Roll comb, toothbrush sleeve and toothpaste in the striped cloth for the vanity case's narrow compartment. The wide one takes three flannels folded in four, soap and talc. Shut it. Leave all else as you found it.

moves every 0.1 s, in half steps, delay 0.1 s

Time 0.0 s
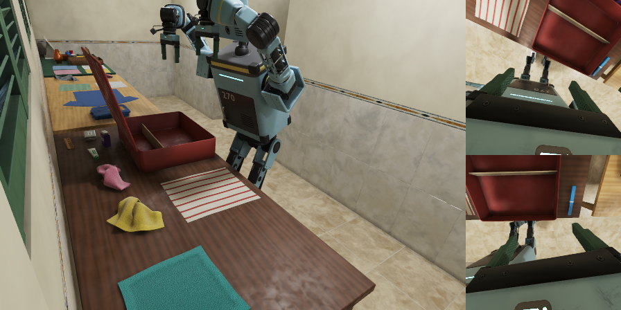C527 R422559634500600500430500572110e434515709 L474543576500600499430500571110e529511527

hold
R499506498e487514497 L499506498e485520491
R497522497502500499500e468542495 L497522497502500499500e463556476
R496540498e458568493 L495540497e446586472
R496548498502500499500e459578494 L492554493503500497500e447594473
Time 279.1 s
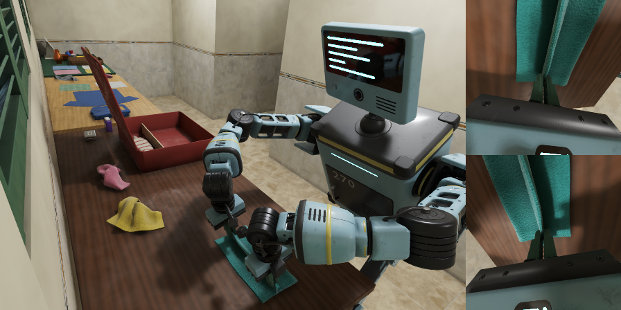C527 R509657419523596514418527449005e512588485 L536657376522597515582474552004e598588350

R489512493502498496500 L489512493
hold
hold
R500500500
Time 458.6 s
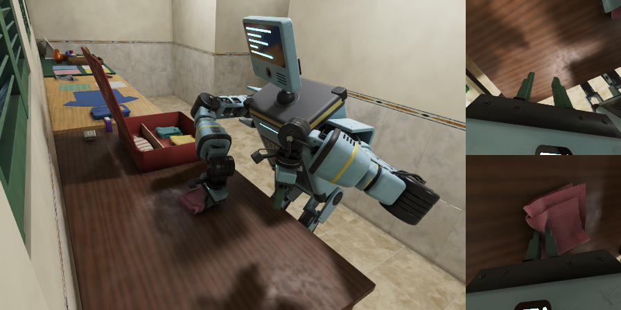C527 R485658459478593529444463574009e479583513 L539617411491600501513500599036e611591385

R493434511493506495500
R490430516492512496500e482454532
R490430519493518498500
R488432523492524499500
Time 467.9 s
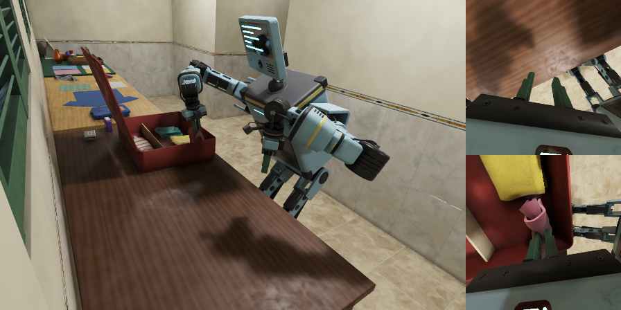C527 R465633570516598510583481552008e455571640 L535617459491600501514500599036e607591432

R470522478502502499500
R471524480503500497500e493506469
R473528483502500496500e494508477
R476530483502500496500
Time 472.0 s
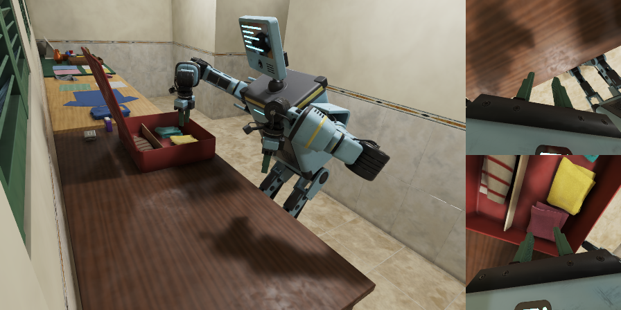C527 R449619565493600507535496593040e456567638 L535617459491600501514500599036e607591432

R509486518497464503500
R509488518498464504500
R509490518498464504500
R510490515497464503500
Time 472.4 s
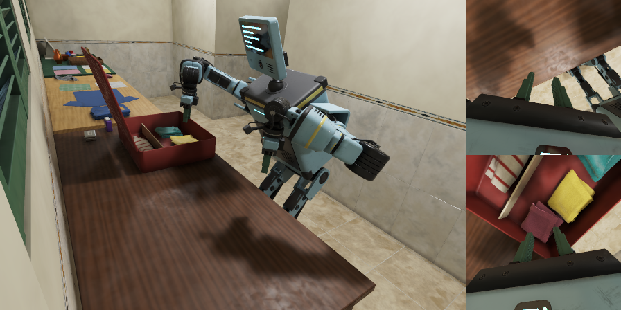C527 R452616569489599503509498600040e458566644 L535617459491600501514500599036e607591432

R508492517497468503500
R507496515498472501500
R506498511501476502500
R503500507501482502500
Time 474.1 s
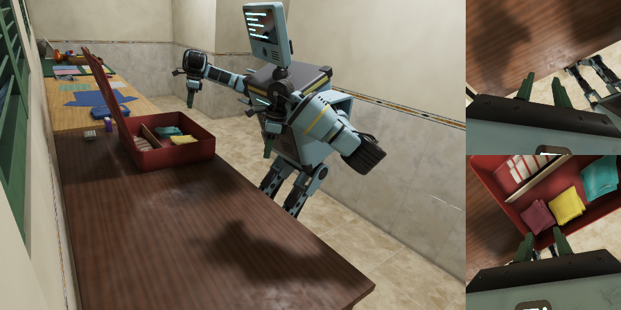C527 R454599573485599496478501598040e457569649 L535602459490600501514500599036e603586433

R500458500e502478493 L500456500e496468508
R500462500e504480492 L500460500e499468508
R500472500502502499500e504488492 L498472501e500472510
R499488498e502502490 Le502486509
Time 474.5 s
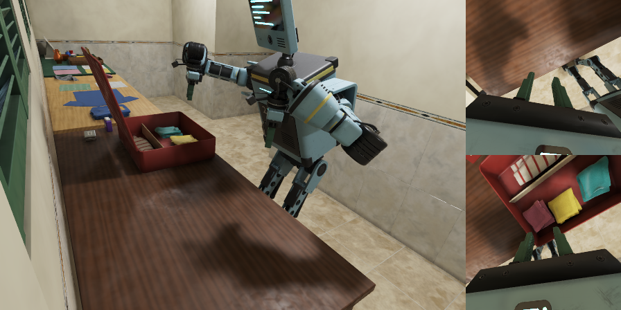C527 R454590573486599496478501598040e457564647 L535593459490600501514500599036e603579435

R499504498502500499500e500516490 L499502498502500499500
hold
hold
hold
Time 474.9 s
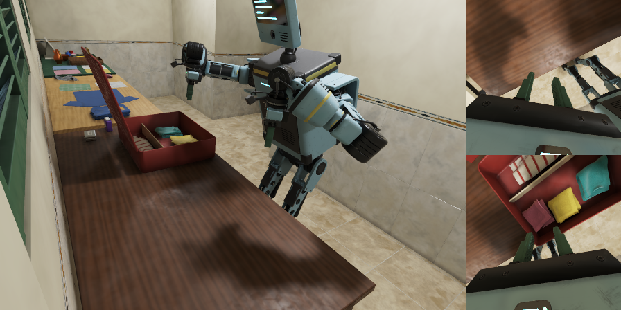C527 R454591573487599497479500598040e457566645 L535593459491600502514499599036e603577436

L501498502
hold
B499498502
B498496504
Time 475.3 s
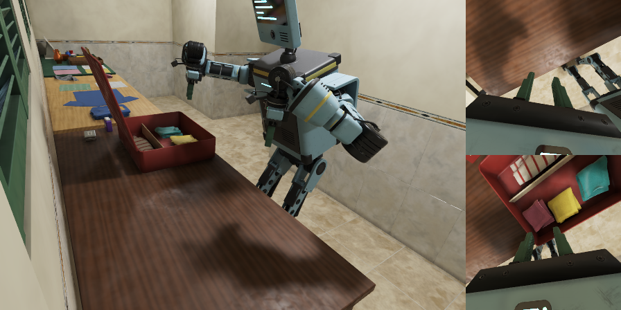C527 R454590573486599497479500598040e457566645 L535593459491600502514500599036e603577436

B498494506
B497491507
B496489510
B495487512
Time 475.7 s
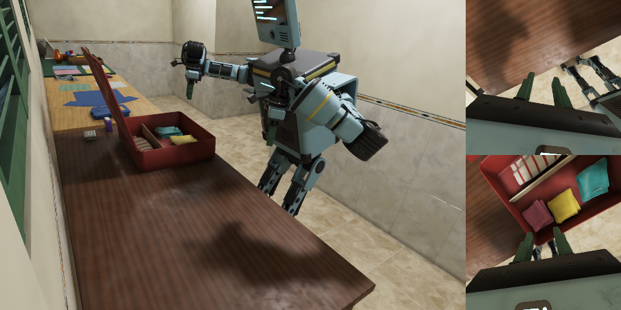C527 R454590574486599497477500597040e456566646 L537593461491600502512499599036e605577439

B494485513
B493482515
B492480517
B492479520
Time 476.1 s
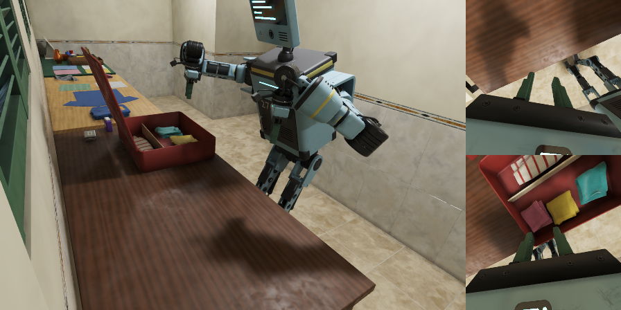C527 R452590576487599496473500596040e452566648 L541593467491600501507499600036e609577447

B491477521
B491475522
B490473524
B489471526
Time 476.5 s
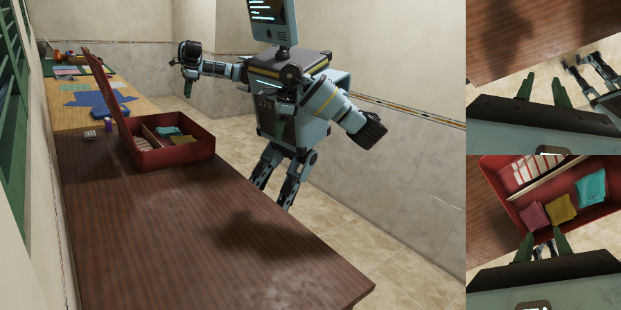C527 R451590578487599495466500594040e445566650 L546593475491600501501499600036e615577459

B489470527
B488468528
B488467529
R498500501 B487465530
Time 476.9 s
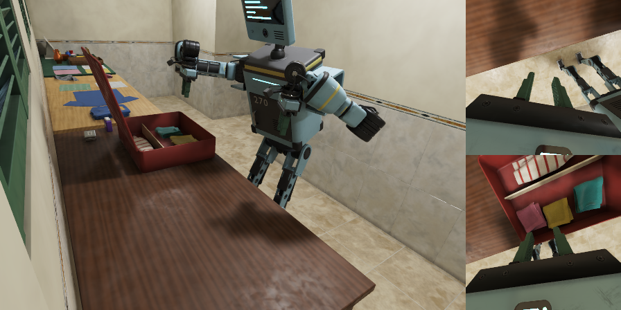C527 R448590581487599494459500591040e437566652 L551593487491600500492499600036e621577476

B487464532
B487463533
B487463533
B486462534
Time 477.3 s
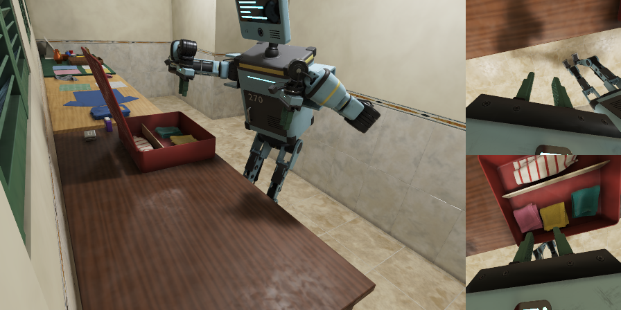C527 R444590585488599493450500587040e426566654 L556592501491600499483500599036e627577496

B485461535
B485460535
B485459536
B486460536
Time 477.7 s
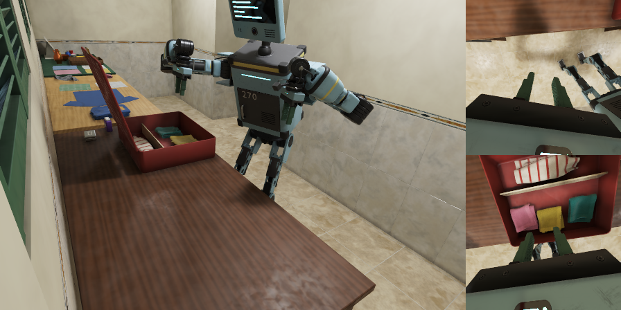C527 R440590588489599492441500581040e415566655 L561592516491600498472500596036e632577519

B486459536
B485459536
B485459536
B486460536
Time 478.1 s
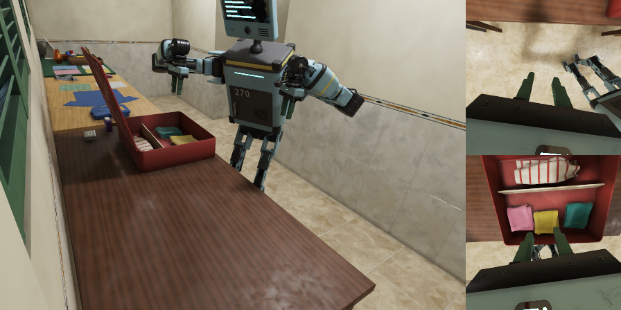C527 R435590590490599491432500574040e403566655 L563592533491600497462500592036e633577544

B486460536
B485460535
B485461534
B486462534
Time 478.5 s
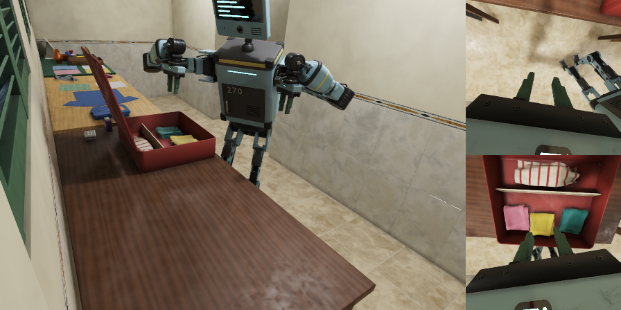C527 R430590593491599490425500566040e391566653 L563593549492600496452499588036e632577568

B487463533
B487463532
B487465531
B487466530
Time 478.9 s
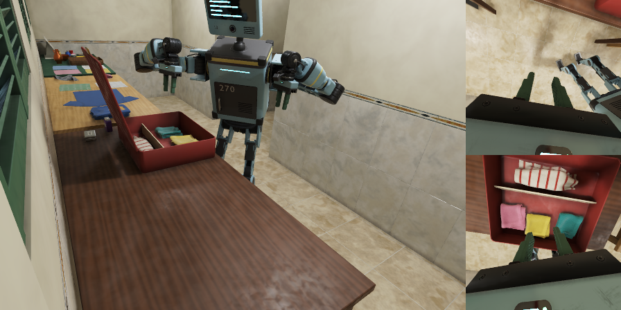C527 R426590594492599489419500558040e381566651 L562592564492600495444500583036e629577590

B488467530
B489469528
B489470527
B489471525
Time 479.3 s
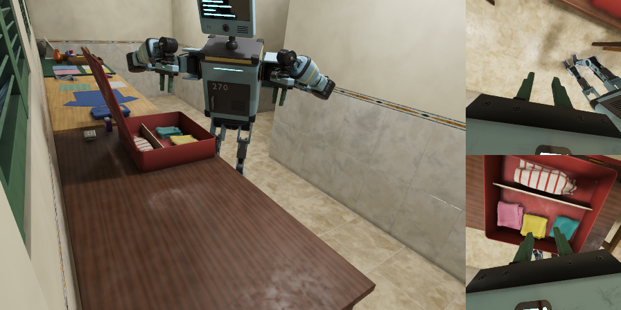C527 R422590595493599488414500551040e372566647 L560592577493600494437500577036e624577609

B490473524
B491475522
B491477520
B492479518
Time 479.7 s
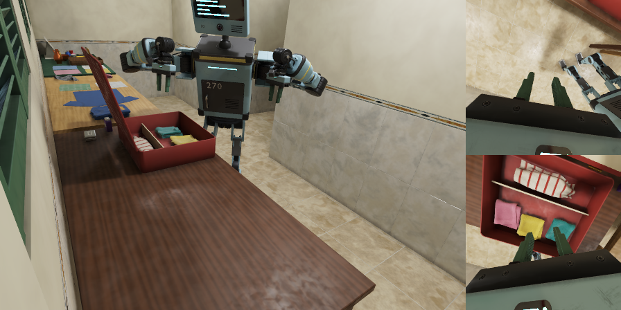C527 R418590596494599487410500544040e364566644 L558592588493600494431500573036e619577624

B493482517
B494484516
B494485513
B495487511
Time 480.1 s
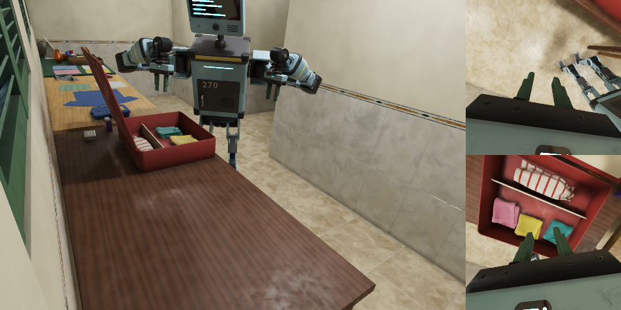C527 R416590596494599487408500540040e359566641 L556592595493600494428500569036e615577635

B496489509
B497492507
B497494505
B498497504
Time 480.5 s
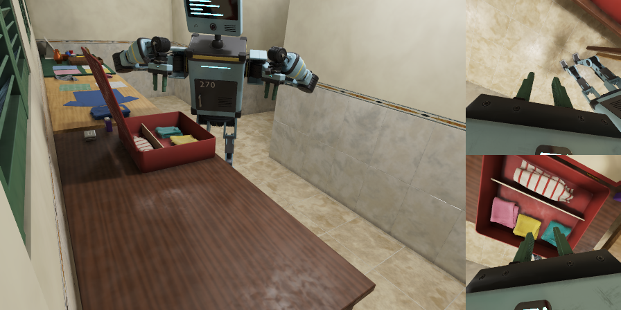C527 R414590596495599487407500538040e356566640 L554592599494600493426500567036e612577641

hold
hold
hold
hold
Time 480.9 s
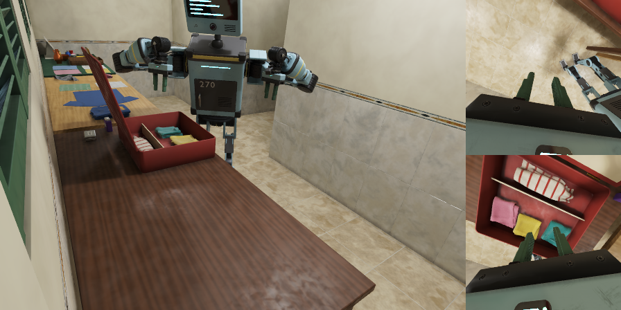C527 R414590596495599487407500537040e356566639 L554592599493600493426500567036e612577643

hold
R484504515500496500540e482496519
R468508531500492500540e466496541
R452512542500488500540
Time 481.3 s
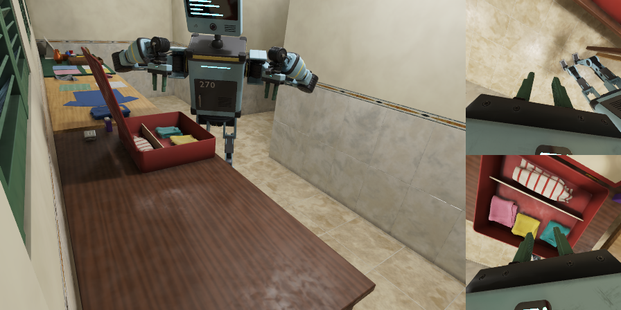C527 R412591598495599487406500535048e355565641 L554593599493600493426499567036e612577642

R443516547500484500530
R438520550500484500500
R435516550498484501500
R434518549498482501500
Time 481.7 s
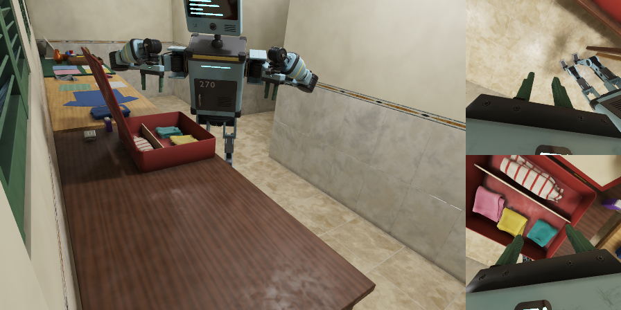C527 R400594609497599486403500524085e344567656 L554592599493600493426499567036e612577643

R433518544497482500500
R432520543498482501500
R432520543498482501500
R432520540497482500500
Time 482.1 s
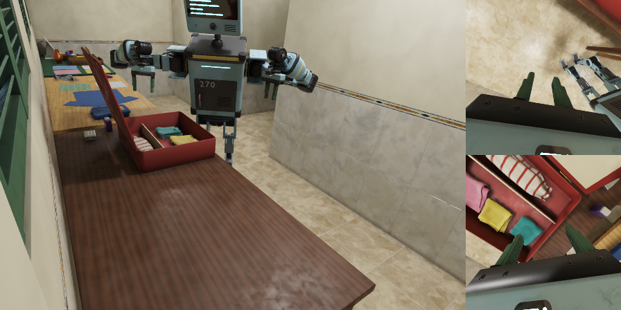C527 R385599619498599484401500511085e336568678 L554592599493600493426500567036e612577643

R431520538497482500500
R431522538498482501500
R431522538498482501500e507494595
R429520537497482500500e512500591
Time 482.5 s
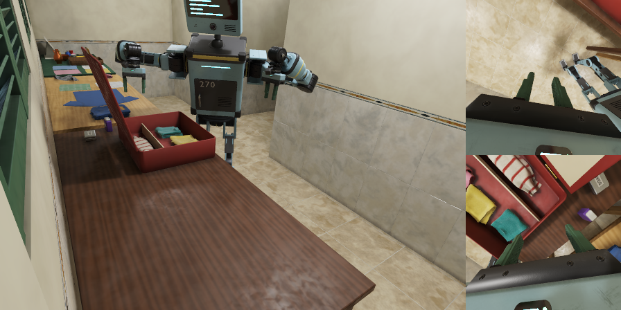C527 R370603628500598481400500497085e335566702 L554592599493600493426500567036e612577643

R430518534496482498500
R427520531494482499500
R426524526496482501500
R425524519496482501500
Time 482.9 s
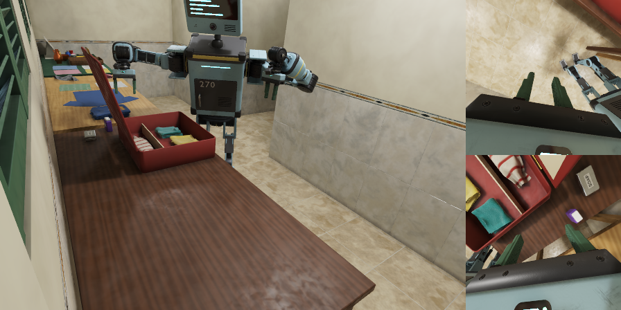C527 R354608635504597478401500484085e339565720 L554592600493600493426500567036e612577643

R425528506494480499500
R427530490493480498500e501510504
R430532474493480498500
R434530463493482498500
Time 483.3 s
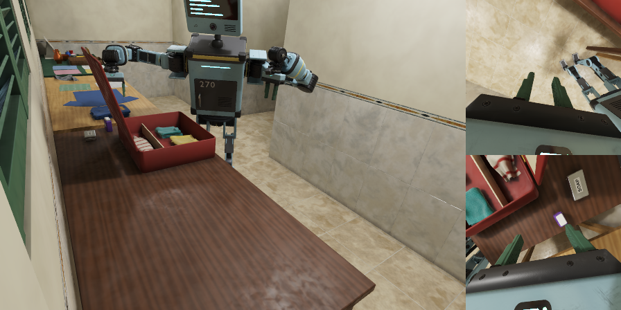C527 R338614636509596475405500469085e341565726 L554592600493600493426500567036e612577643

R436530459493484498500
R436530459493484498500
R436530459493486498500
R439534459493490498500
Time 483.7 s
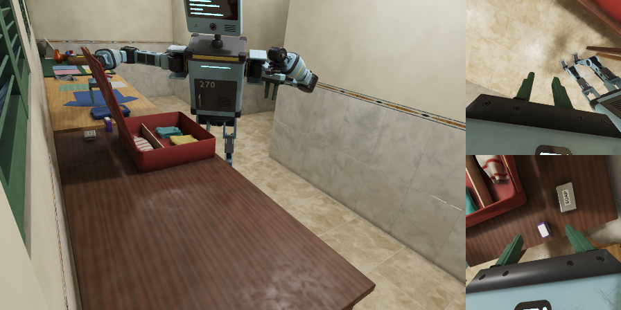C527 R324621627514595471409500458085e338567718 L554592599493600493426500567036e612577643

R442542457
R457546450
R473550445500500500500
R486548444
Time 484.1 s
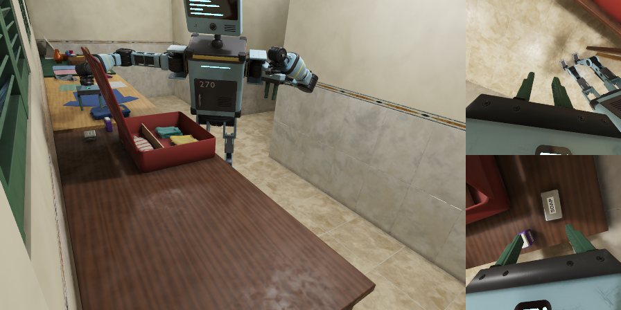C527 R313630617516594469411500454085e335569706 L554592599494600493426500567036e612577643

R494542448
R499534457
R500526469
R502514483
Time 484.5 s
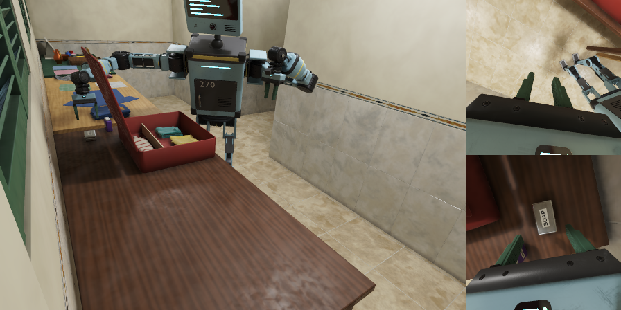C527 R311638607516594470411500454085e335571693 L554592599494600493426500567036e612577643

hold
hold
hold
R503512495500500500497
R506526488
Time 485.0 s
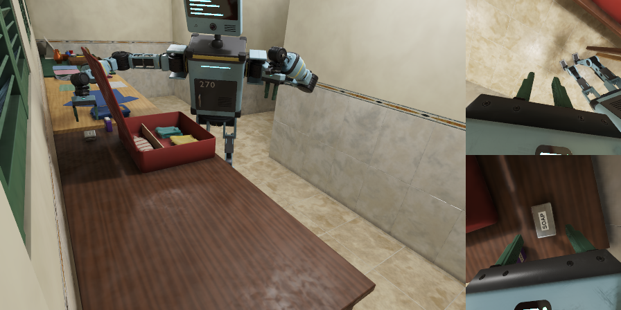C527 R311640606516594469411500455085e335572690 L554592599494600493426500567036e612577643

R507538484500498500497
R508546481
R509550482500500500497
R507550487
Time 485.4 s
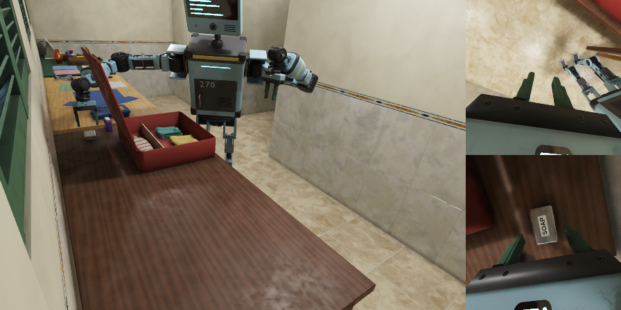C527 R312647602516594470411500454079e335574686 L554592599494600493426500567036e612577643

R507546489
R507542492
R503534495
R503526497
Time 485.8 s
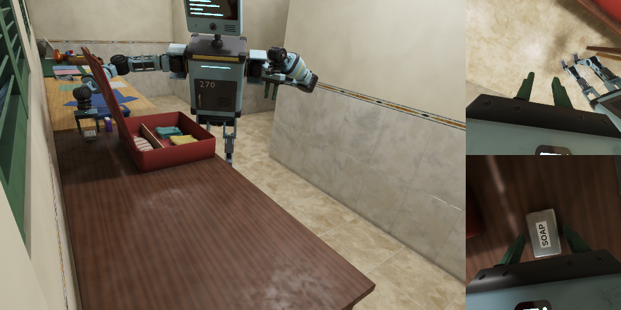C527 R314657600516594470411500454076e336577681 L554592599494600493426500567036e612577643

R502514499500500500497
hold
hold
hold
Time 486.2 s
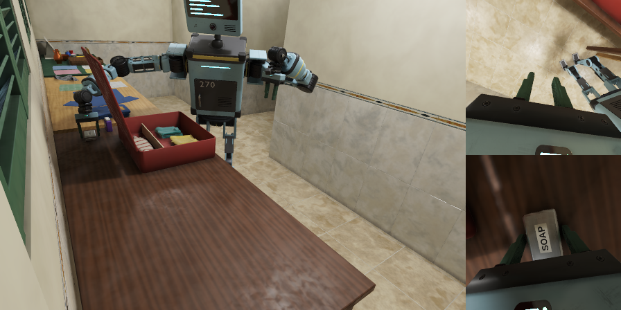C527 R314661599516594470411500454073e337578679 L554592599494600493426500567036e612577643

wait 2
R500500500500500500497
hold
R500500500500500500497
hold
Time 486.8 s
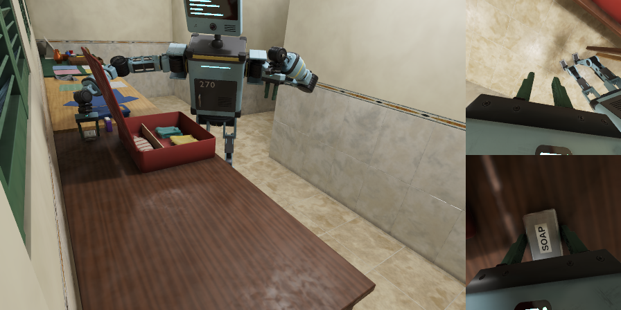C527 R314661599516594470411500454068e337578679 L554592599494600493426500567036e612577643

R500500500500500500497
hold
R500500500500500500497
hold
